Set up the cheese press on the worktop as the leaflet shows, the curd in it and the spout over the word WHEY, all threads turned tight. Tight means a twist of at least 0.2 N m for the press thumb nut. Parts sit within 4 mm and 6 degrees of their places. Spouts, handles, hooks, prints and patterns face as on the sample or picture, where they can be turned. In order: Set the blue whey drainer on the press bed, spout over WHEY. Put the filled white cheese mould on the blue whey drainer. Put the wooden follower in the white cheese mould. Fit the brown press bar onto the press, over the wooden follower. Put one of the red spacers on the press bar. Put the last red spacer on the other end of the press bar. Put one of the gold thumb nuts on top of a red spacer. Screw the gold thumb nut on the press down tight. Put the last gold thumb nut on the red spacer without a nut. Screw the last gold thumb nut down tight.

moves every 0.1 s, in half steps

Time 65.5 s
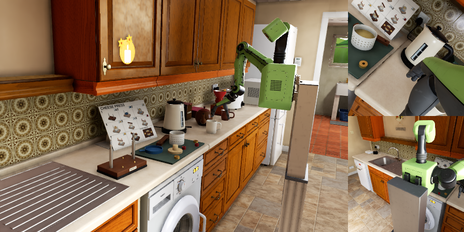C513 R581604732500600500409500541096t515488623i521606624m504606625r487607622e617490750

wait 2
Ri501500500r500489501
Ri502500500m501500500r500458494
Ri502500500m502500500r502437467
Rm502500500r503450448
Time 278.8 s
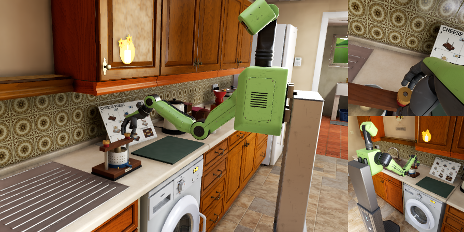C513 R442604606480595477426500568044t513519624i524577626m507578625r490540562e535587578

Rt502499500m500498500r500500504
Rr500500503
hold
Rr500500501
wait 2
R500490500
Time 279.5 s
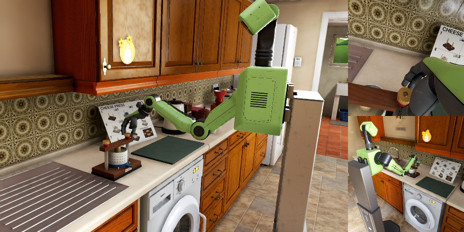C513 R442604606480595477426500568043t514518624i524576625m506576625r490540566e535586578

R500476500499500502500
R503460497502500505500
R511452493505500510500t501495500i500504500m500505500
R522458487508498520500t501487500i500512500m500513500
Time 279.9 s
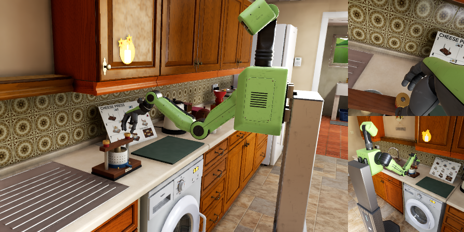C513 R442597605476595479426496568045t515517624i524577625m506577625r490540566e535586578

R530468481511498528500t500487500i500512500
R536478477512496530500t500491500m500508500
R537482475512496530500
R539484476512498532500
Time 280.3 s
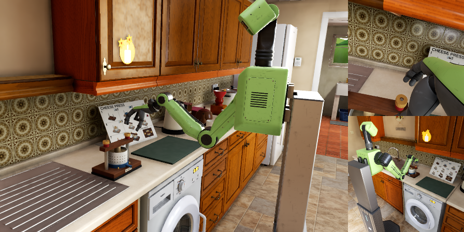C513 R449591601457589486428475565069t515505624i524589625m507589625r490540566e545596573

R539482476512498532500
R539482474514498533500
R539482474514498533500
R539482474512498530500
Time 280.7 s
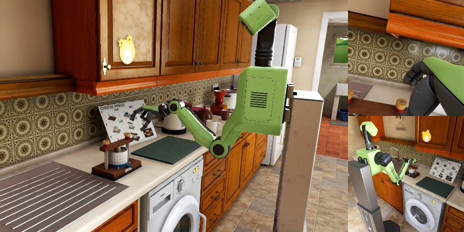C513 R456587597437578494436453560070t515504624i524589625m507589625r490540566e558605565

R536482477512500526500
R522488487507500515500
hold
R498500499
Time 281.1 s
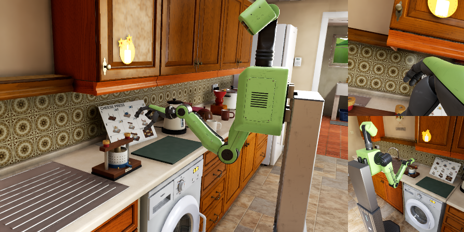C513 R461584594428570498442442557070t515504624i524589625m507589625r490540566e566608560

hold
hold
hold
hold
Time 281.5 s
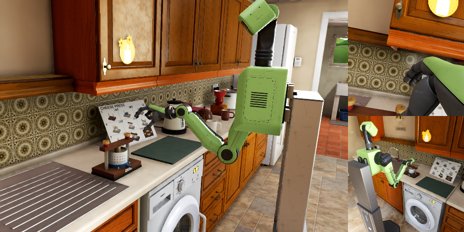C513 R461584594429570498442442557070t515504624i524589625m507589625r490540566e566608560

R501500498
hold
hold
hold
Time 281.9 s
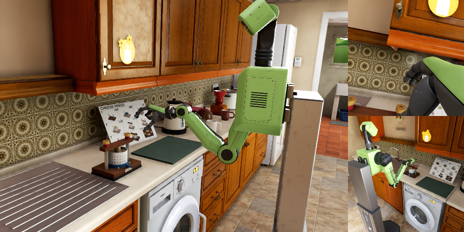C513 R461584594429570498442442557070t515504624i524589625m507589625r490540566e566608560

hold
hold
hold
hold
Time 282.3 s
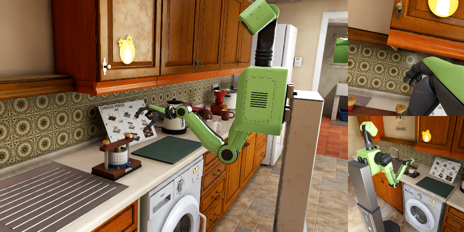C513 R461584593429570498442442557070t515504624i524589625m507589625r490540566e566608560

hold
hold
hold
hold
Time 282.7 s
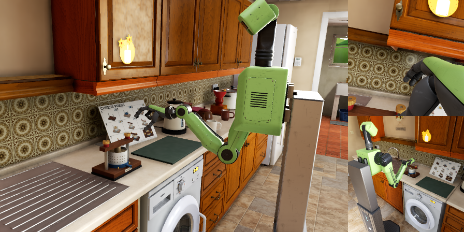C513 R461584593429570498442442557070t515504624i524589625m507589625r490540566e566608560

done
